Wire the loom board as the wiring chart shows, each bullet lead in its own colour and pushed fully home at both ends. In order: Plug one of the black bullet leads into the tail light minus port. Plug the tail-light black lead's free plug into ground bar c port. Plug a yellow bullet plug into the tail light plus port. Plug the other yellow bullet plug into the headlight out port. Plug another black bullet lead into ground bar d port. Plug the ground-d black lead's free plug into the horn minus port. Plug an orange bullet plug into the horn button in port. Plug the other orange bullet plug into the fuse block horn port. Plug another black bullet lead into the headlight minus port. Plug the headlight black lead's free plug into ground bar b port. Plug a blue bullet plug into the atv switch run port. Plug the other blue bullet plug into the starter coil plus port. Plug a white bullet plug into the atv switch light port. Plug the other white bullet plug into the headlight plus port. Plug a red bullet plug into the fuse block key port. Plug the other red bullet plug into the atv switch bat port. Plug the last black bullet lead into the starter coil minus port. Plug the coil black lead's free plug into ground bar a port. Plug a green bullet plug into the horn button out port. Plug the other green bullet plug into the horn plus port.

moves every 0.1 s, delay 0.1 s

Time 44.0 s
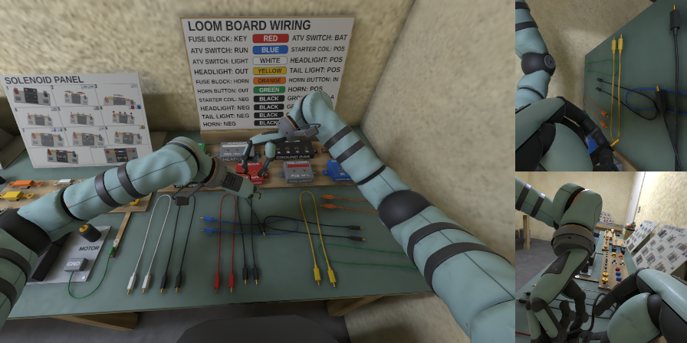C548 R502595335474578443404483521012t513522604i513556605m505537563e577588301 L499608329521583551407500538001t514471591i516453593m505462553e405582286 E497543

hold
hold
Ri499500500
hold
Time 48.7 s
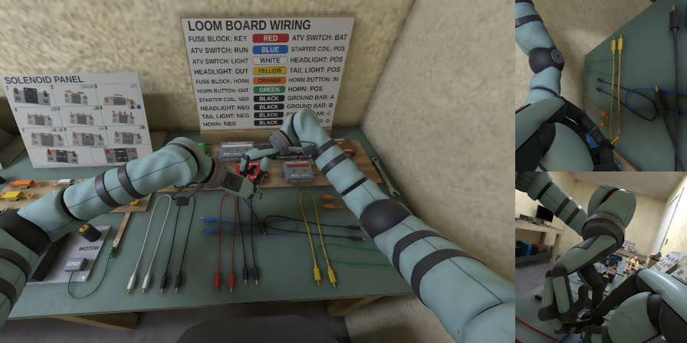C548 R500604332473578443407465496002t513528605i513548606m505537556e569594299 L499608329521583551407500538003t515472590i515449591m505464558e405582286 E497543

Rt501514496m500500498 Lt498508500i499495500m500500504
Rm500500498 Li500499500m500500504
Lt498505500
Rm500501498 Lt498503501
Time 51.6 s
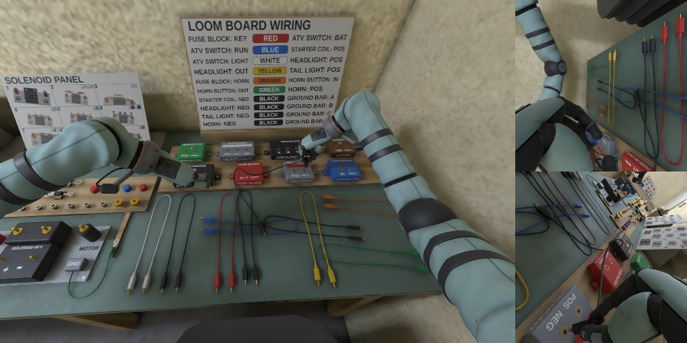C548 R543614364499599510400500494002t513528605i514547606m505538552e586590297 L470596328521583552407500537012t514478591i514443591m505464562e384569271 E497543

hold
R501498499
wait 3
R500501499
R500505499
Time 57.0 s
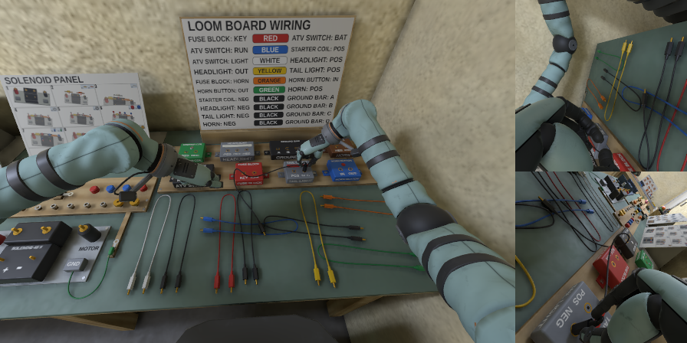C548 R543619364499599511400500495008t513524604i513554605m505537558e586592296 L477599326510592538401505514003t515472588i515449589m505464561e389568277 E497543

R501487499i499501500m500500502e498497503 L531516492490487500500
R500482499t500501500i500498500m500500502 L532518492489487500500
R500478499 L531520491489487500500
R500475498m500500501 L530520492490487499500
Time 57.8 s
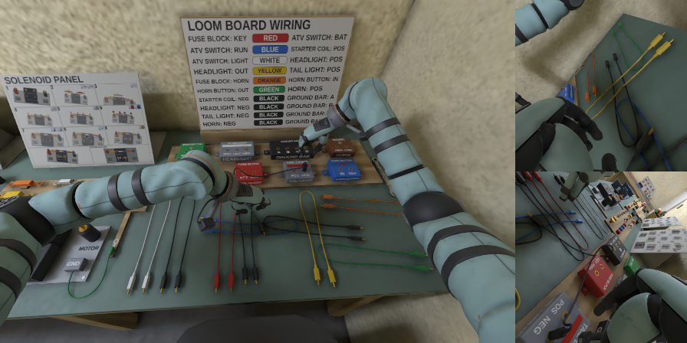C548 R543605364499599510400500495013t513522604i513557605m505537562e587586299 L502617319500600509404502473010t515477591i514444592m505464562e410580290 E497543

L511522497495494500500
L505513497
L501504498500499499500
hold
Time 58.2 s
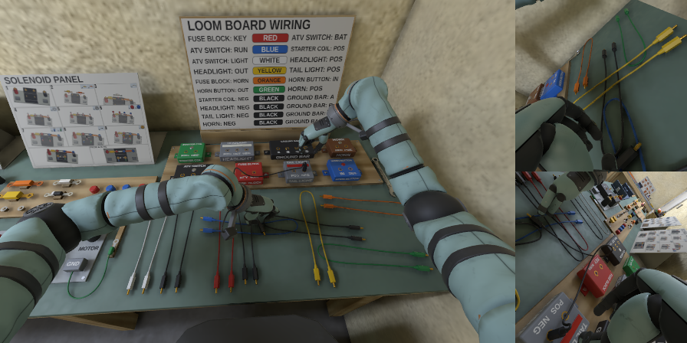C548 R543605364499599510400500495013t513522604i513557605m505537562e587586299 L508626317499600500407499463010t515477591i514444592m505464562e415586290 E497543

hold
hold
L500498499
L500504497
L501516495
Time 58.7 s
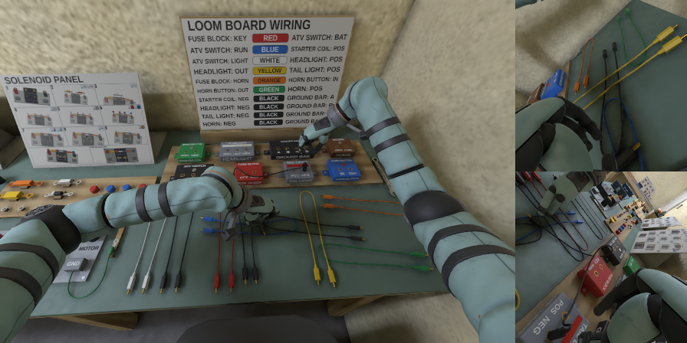C548 R543605364499599510400500495013t513522604i513557605m505537562e587586299 L508626317500600500407500463010t515477591i514444592m505464562e415586290 E497543

L501522495
L501519496
L500513497
L500509498
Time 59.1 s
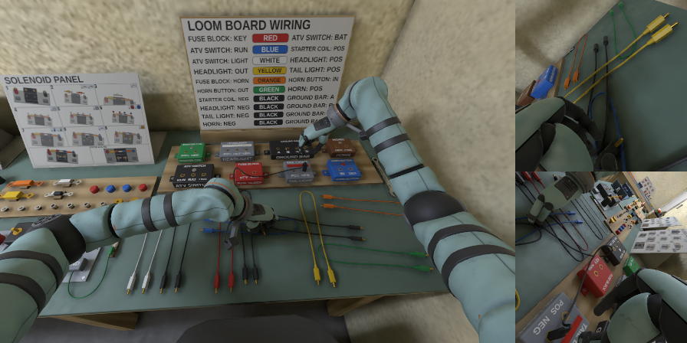C548 R543605364499599510400500495013t513522604i513557605m505537562e587586299 L508635316500600500407500463010t515477591i514444592m505464562e416591288 E497543

L500505499
hold
hold
L500500499
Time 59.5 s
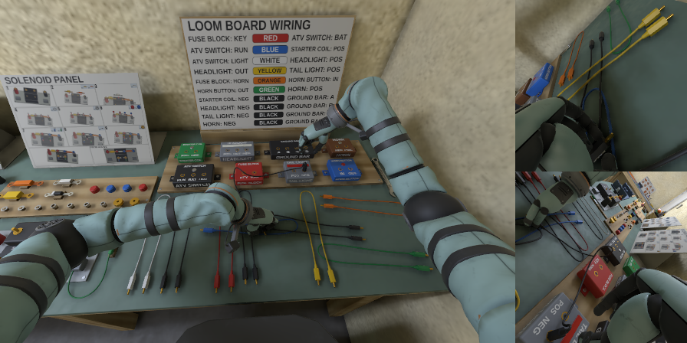C548 R543605364499599510400500495013t513522604i513557605m505537562e588586299 L508637316500600500407500463010t515477590i514444592m505464562e416592287 E497543

hold
hold
Lt499501500
Li500501500
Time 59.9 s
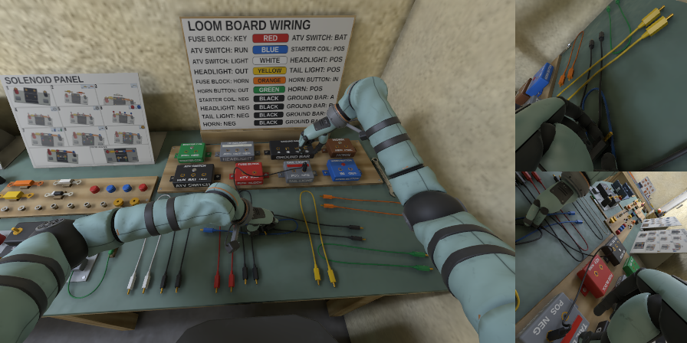C548 R543605364499599510400500495013t513522604i513557605m505537562e587586299 L509637316500600500407500463010t515477590i514444592m505464562e416592287 E497543

hold
Lt500496501i500504500
Li500505500
hold
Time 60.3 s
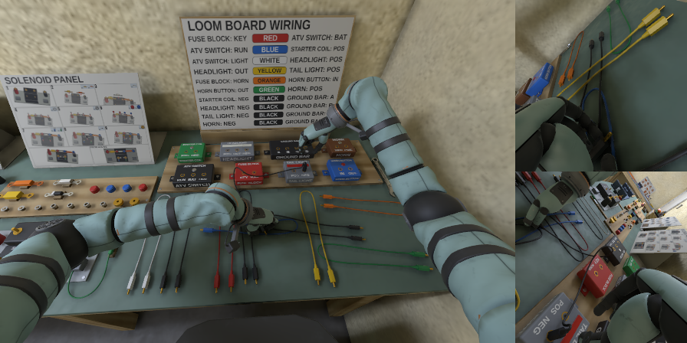C548 R543605364499599510400500495013t513522604i513557605m505537562e587586299 L509637316500600500407500463010t514477590i514445592m505464562e416593287 E497543

L500500500t500501500i501505500
L500499500i501505500
Li501505500
Li501505500
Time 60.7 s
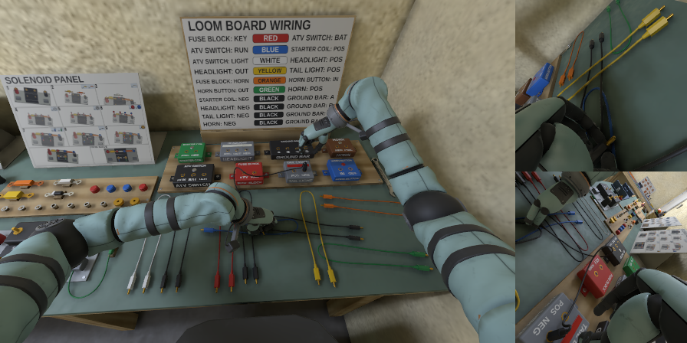C548 R543605364499599510400500495013t513522604i513557605m505537562e588586299 L509637316500600500407500463006t515476590i515450592m505464562e417592287 E497543

Li500505500
Li500505499
Li500505499
Lt500497499i501503498
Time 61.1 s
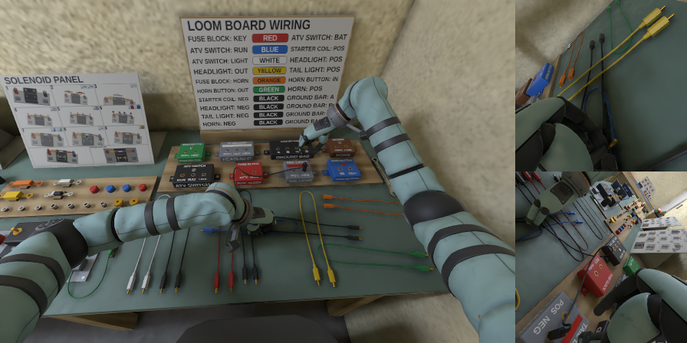C548 R543605364499599510400500495013t513522604i513557605m505537562e587586299 L509637316500600500407500463005t515477590i516455592m505464562e416592287 E497543

Lt500493498i501505497m500500498
L500498499t501490497i502508495m500500497
L500496499
L500493499t501491496i502509495m500500497
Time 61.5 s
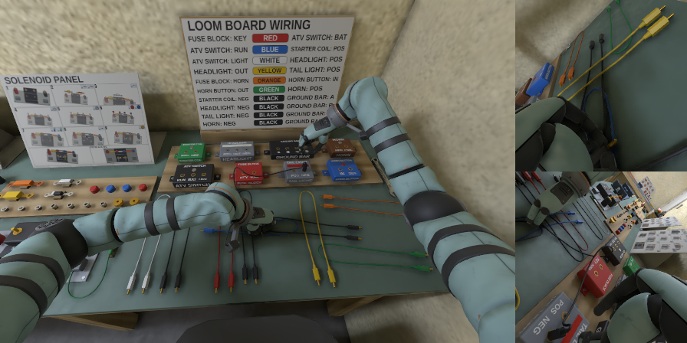C548 R543605364499599510400500495013t513522604i513557605m505537562e587586299 L509637316500600500407500463002t515475590i516456592m505464561e416592287 E497543

L500490499t501491496m500500497
L500490499
L499493499
Lm500500497
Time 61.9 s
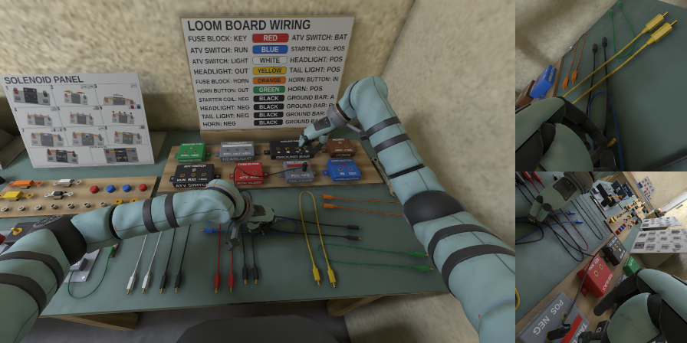C548 R543605364499599510400500495013t513522604i513557605m505537562e587586299 L509634316500600500407500463002t515474590i516456592m506463557e416591288 E497543

hold
hold
L499488500504504500500t501489495i503511493m500499498
R499497499499501500500 L498477501509509500500t502483491i504516488
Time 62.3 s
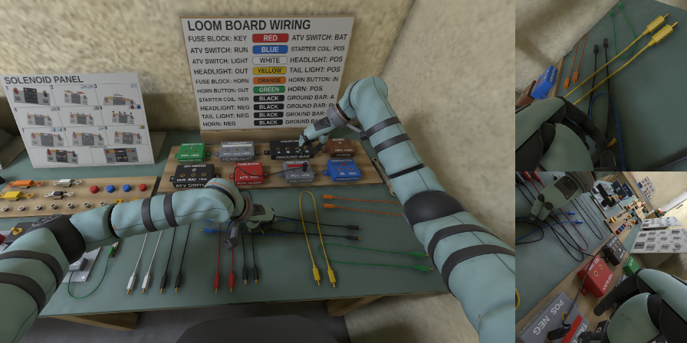C548 R543605364499599510400500495013t513522604i513557605m505537562e587586299 L508634316500600500407500463002t515474590i516456592m506463554e416590288 E497543

R496491497494502501500 L497475502512511500500t502481489i504518485
R492485495488503503500 L495476503513512500500t502480489i504519485
R485483492485503505500 L494476505514512500500e491491500
R479483488485503505500 L493477507514512500500t503481490i504519485
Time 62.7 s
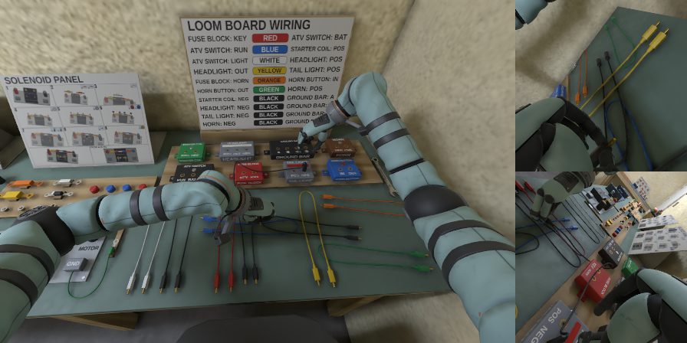C548 R541602363497600501400497497013t513522604i513557605m505537562e587583301 L507624318501599517403505478001t514473590i516456592m506462553e413585290 E497543

R473484483485504504500 L492479508513512500500
R469485480485504504500 L492481508513512500500
R467487478485504505500 L492483509514512500500
R465489477485504505500 L492485509513512500500
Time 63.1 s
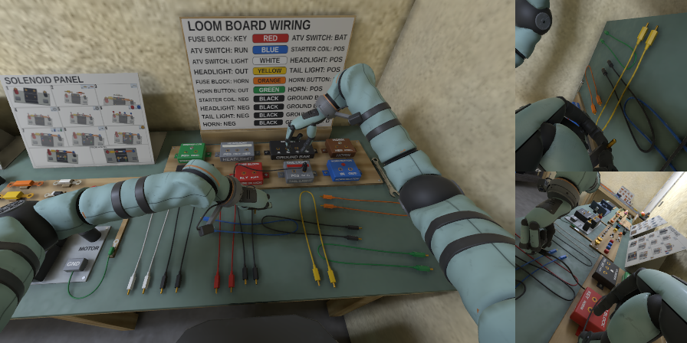C548 R530596356490597478401491504013t513522604i513557605m505537562e584579303 L504615322506593536400508497001t514473590i516456592m506462553e408581289 E497543

R465492476485503505500 L492486508513512500500
R466494476485503505500e485510499 L493488507514512500500
R469498477485504505500 L494491506514512500500
R472501478486504505500 L494494505513512500500
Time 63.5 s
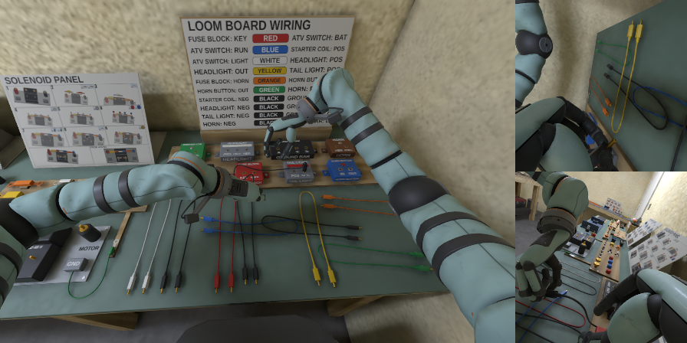C548 R514592345482589458402486512013t513522604i513557605m505537562e579582304 L501609327514584553402506517001t514473590i516456592m506462553e403577288 E497543

R476505479488503504500 L496498503513512500500
R481508481491502503500 L498500502513511500500
R490506488495501502500 L499500500508507500500
hold
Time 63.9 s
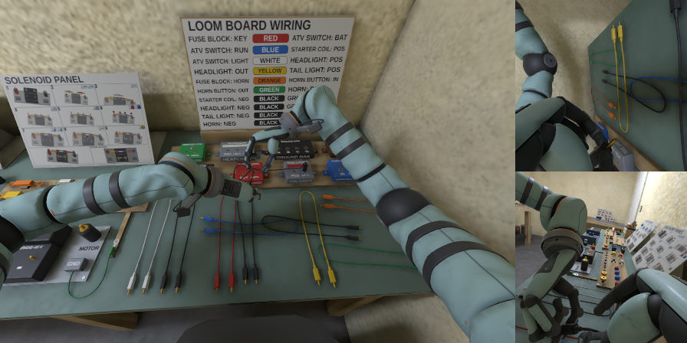C548 R503594336475579443403484520013t513522604i513557605m505537562e576588301 L500608329525572565406501535001t514473590i516456592m506462553e400576285 E497543

hold
hold
hold
R500502498498507501500
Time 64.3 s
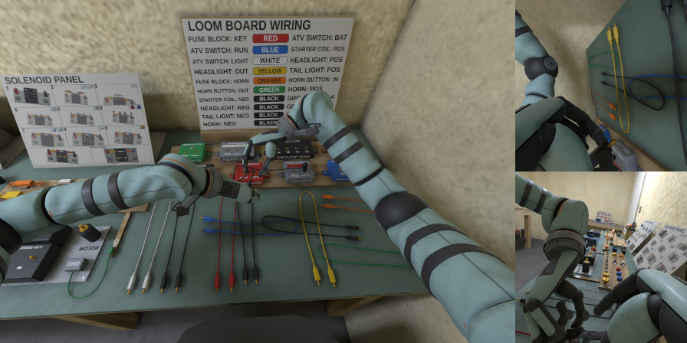C548 R503595335474577442404483520013t513522604i513557605m505537562e575589301 L500608329526571566407500537001t514473590i516456592m506462553e399576285 E497543

R499507496496513502500
R498512493496512502500 L501498499
R496514492497508501500
R495512492
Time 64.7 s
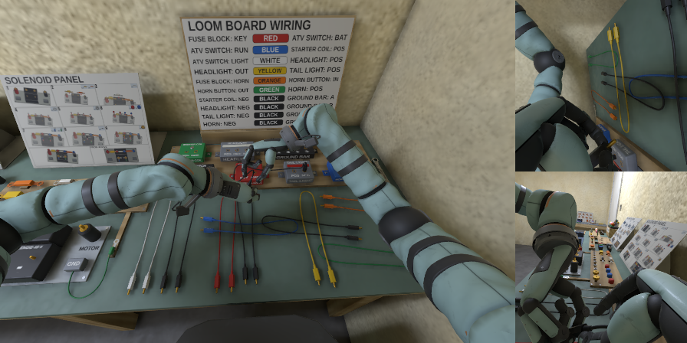C548 R501599334464574443408483535013t513522604i513557605m505537562e578595296 L500608330526571565407500537001t514473590i516456592m506462553e399576285 E497543

R496508493
R498504495
Rm500500501
hold
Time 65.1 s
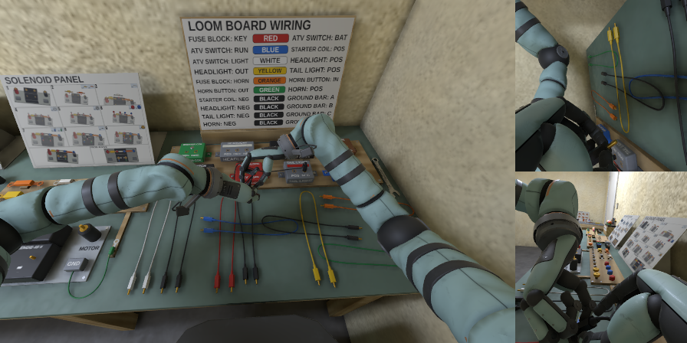C548 R500603332463573443409483537013t513522604i513557605m505537561e578599293 L500608329526571565407500537001t514473590i516456592m506462553e400576285 E497543

hold
R500498498t500505500i500495500
R499498497
Ri500495500
Rt500504500i501495500
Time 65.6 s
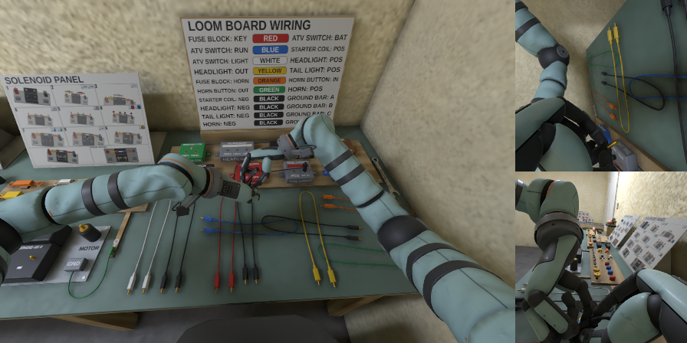C548 R500603331463574443409483537007t513525604i513553605m505537562e578599293 L500608329526571566407500537001t514473590i516456592m506462553e400576285 E497543

Rt500504500i501495500
Rt500504500i501495500
Rt500499500i500495500
Rt500504499i500496499
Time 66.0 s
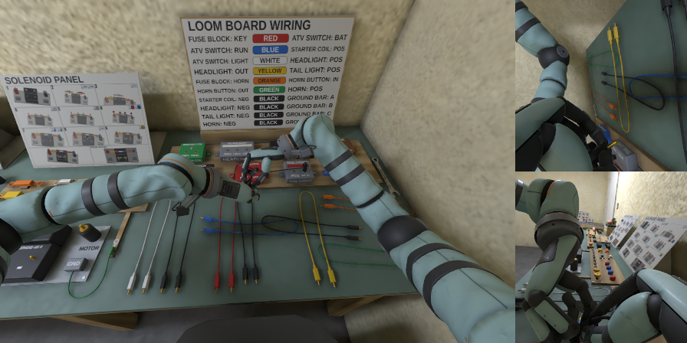C548 R500603331463573443409483537003t513528605i514549606m505537562e578599293 L500608329526571566407500537001t514473590i516456592m506462553e400576285 E497543

Rt500509498i501491497m500500499 Lt505481490
Rt501515496i502487495m500500497
Ri502486495
Rm500500497
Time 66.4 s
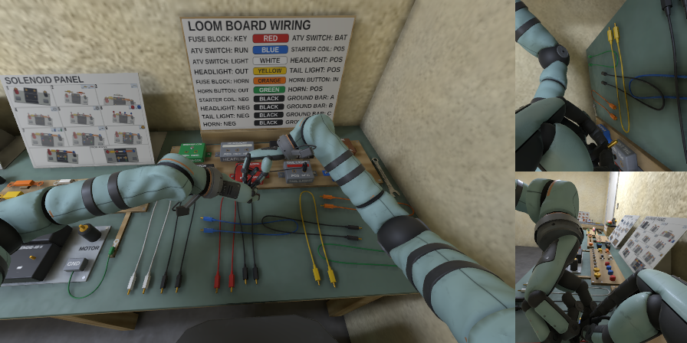C548 R500603331463573443409483537001t512529605i513548606m505537560e578599293 L500608329526571566407500537001t515473590i516456592m506462553e400576285 E497543

Rm500500497
Rt502514496
Rt502514495m500500497
hold
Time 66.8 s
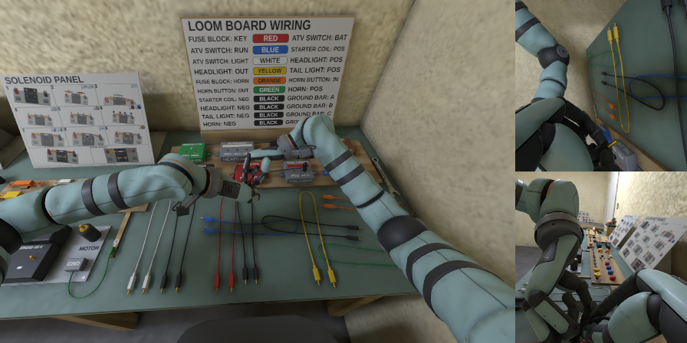C548 R500603331463573443409483537001t512529605i513548606m506537557e578599293 L500608329526571566407500537001t515473590i516456592m506462553e400576285 E497543

hold
Ri503485494m500500498
Lt502485493i503515489
Lt501495498i501506497
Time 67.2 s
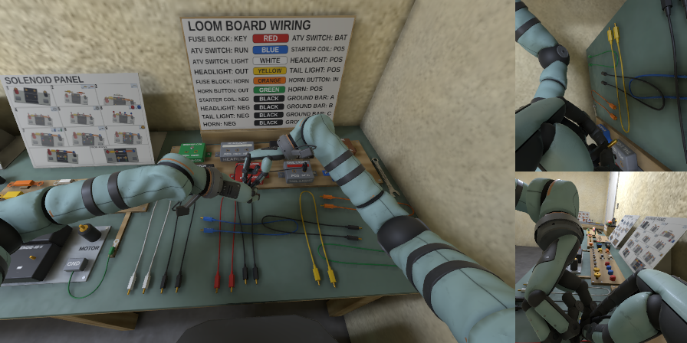C548 R500603331463574443409483537000t512530605i513548606m506537554e578599293 L500608329526571566407500537001t515473590i516456592m506462553e400576285 E497543

Lt500501500i500500501
Lt500502500i500499500
Lt500502500i500499499
Lt500503500i500499499
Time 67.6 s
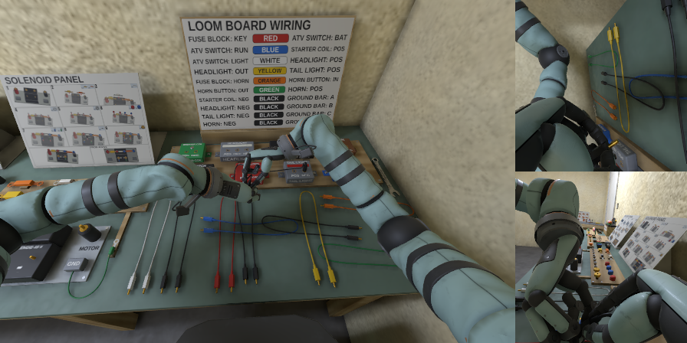C548 R500603331463574443409483537000t512530605i515548606m506537554e578599293 L500608330526571566407500537004t515475590i516454593m506462553e400576285 E497543

Lt499506500i499494499m500500501
Lt499509500i499488498m500501505
Lt499505500i498489498m500502506
Lt500500501i499494500m500501506
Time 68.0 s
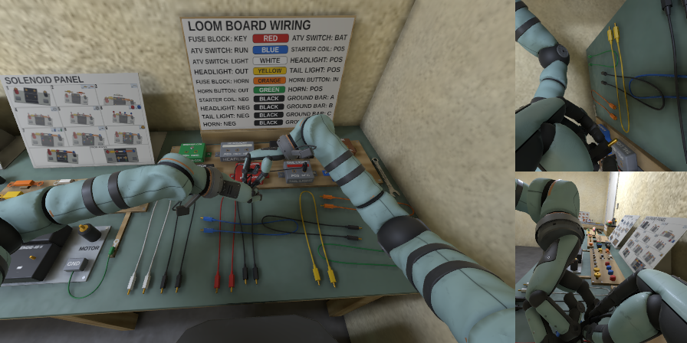C548 R500603331463574443409483537000t512530605i515548606m506537554e578599293 L500608330526571566407500537014t514482590i515446591m506463556e400576285 E497543

Lt500496500m500500505
Li500501501
Lt500497500i500501500
hold
R501497500 L499498498
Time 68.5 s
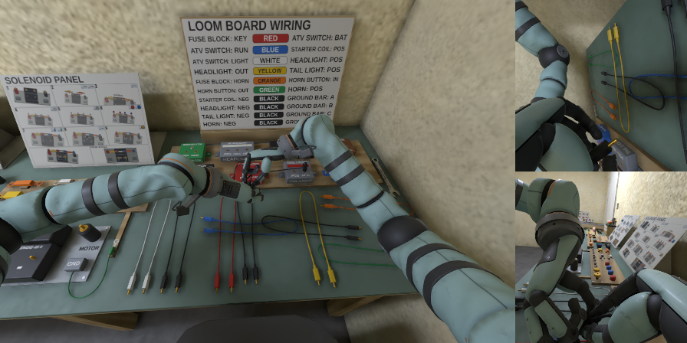C548 R500603331463574443409483537000t512530605i515548606m506537554e578599293 L500608330526571565407500537013t514479590i514443592m506464562e400576285 E497543

R504491505503502498500 L495497492
R509485511505503495500 L489495487
R514483518508504493500 L479491486
R518483525511505491500e505481512 L468487487
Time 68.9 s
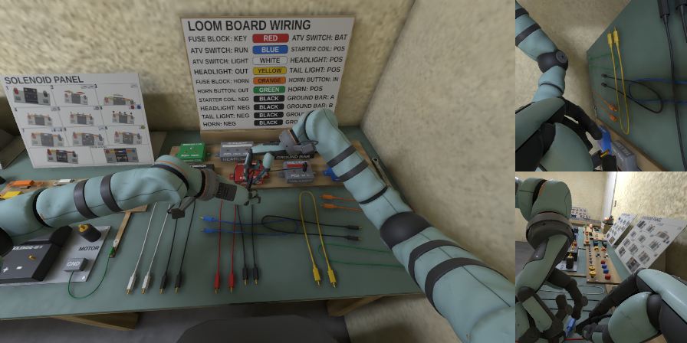C548 R502600334465577447409485539000t512530605i515548606m506537554e579596295 L497607327526571566407500537012t514478591i514443592m506464562e397575283 E497543

R521486531513506489500 L461483494
R524489535513506489500 L457480502
R526493538512506490500 L456479508
R528496539512506490500 L461480511
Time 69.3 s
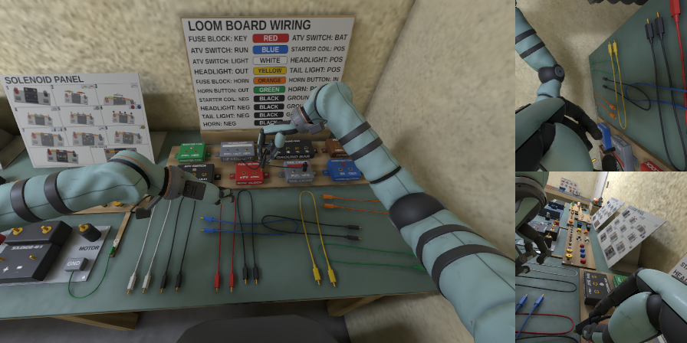C548 R511595348473589464411491544000t512530605i515548606m506537554e582587300 L481600325526571566407500537012t514478591i514443592m506464562e384564273 E497543

R528499539512505490500 L477487508
R528502539512505490500
R528506539512506490500 L500499500
R527509538512506490500 L501499499
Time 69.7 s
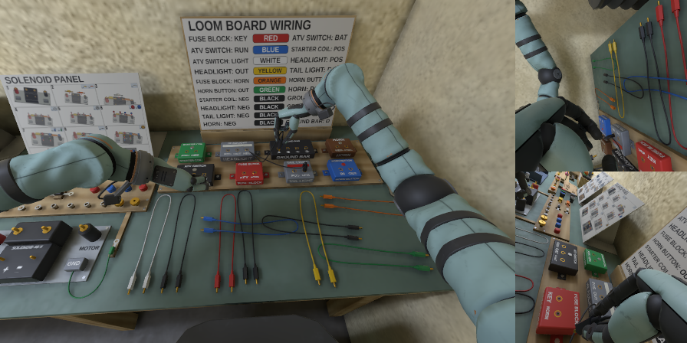C548 R523595367485597482413496550000t512530605i515548606m506537554e582579304 L470595328527571566407500537012t514478591i514443592m506464562e379558266 E497543

R525512536513506490500
R523517533513506489500
R521522529511505490500
R517526524509504493500
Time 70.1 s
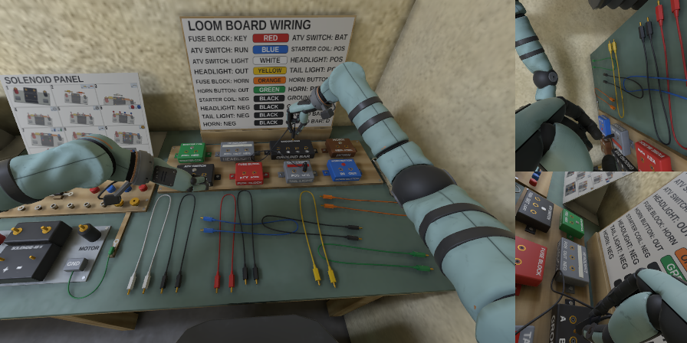C548 R535601384499600500418499557000t512530605i515548606m506537554e580576306 L470595328526571565407500537012t514478591i514443592m506464562e379558266 E497543

R511529515506503496500
R507527507
R503516502
hold
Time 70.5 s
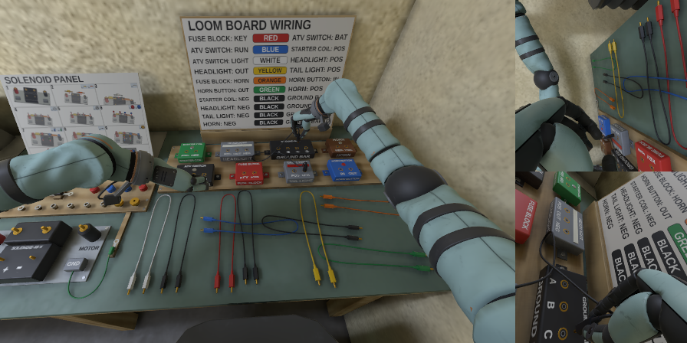C548 R541613392506599508420500560000t512530605i515548606m506537554e577577306 L470595328526571565407500537012t514478591i514443592m506464562e379558266 E497543

hold
hold
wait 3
L501499499
hold
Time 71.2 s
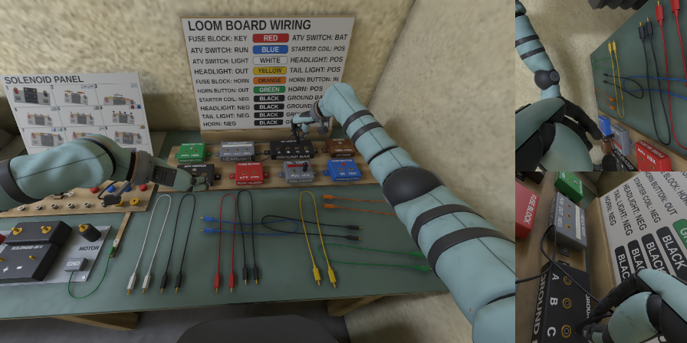C548 R541614392506599508420500560000t512530605i515548606m506537554e576577306 L470595328526571565407500537012t514478591i514443592m506464562e379558266 E497543

hold
R501498499499506503500
R502497499498513505500
R502496499497515506500
R502496499497515506500
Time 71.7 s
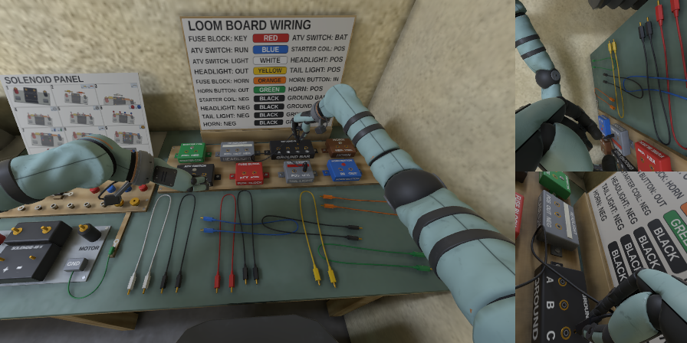C548 R541614392502600506428498570000t512530605i515548606m506537554e578578305 L470595328526571565407500537012t514478591i514443592m506464562e379558266 E497543

R502496499497515506500
R502497499498514505500
R502500499499509503500
R501503499
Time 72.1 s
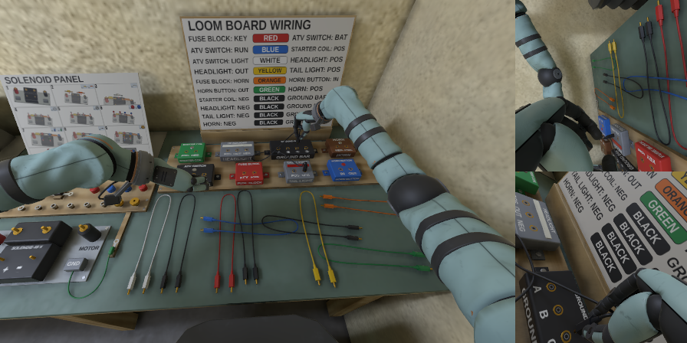C548 R541613392495600502445496583000t512530605i515548606m506537554e579580304 L470595328526571565407500537012t514478591i514443592m506464562e379558266 E497543

hold
hold
hold
R501502497
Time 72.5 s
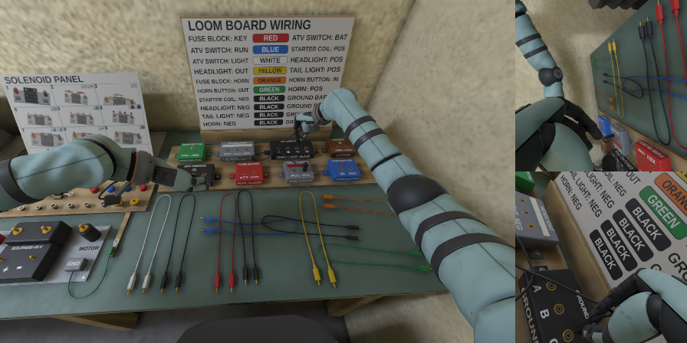C548 R541614392495600502446496584000t512530605i515548606m506537554e579581304 L470595328526571565407500537012t514478591i514443592m506464562e379558266 E497543

R501506496
R501505497
R501504498
R500503498
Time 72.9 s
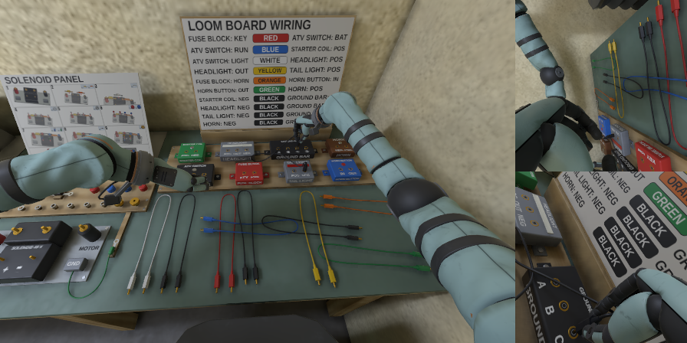C548 R541617392495600502446496584000t512530605i515548606m506537554e580582303 L470595328526571565407500537012t514478591i514443592m506464562e379558266 E497543

R500503499
R500503499
R501504498
R501504498
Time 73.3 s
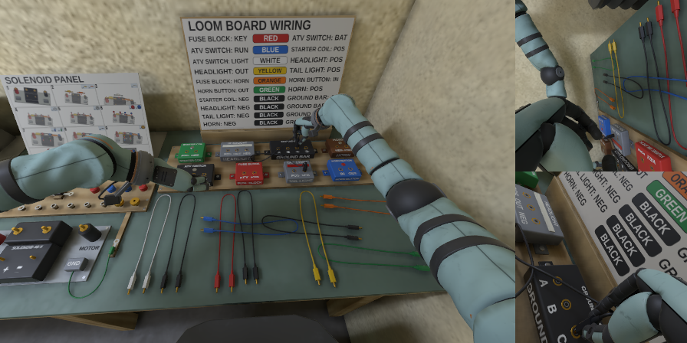C548 R541618392495600502446495584000t512530604i515548606m506537554e579583303 L470595328526571566407500537012t514478591i514443592m506464562e379558267 E497543

R501504499
hold
hold
R501505499t502516495i501483494m500501499
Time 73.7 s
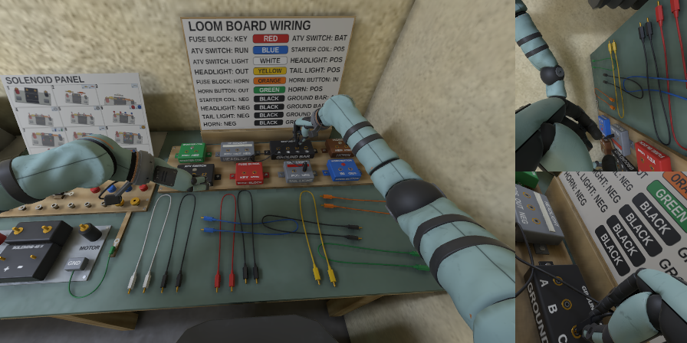C548 R541618392494600502446495584000t512530604i515548606m506537554e579583304 L470595328526571566407500537012t514478591i514443592m506464562e379558267 E497543

R502507499t502518493i502481492
Rt503519493
hold
hold
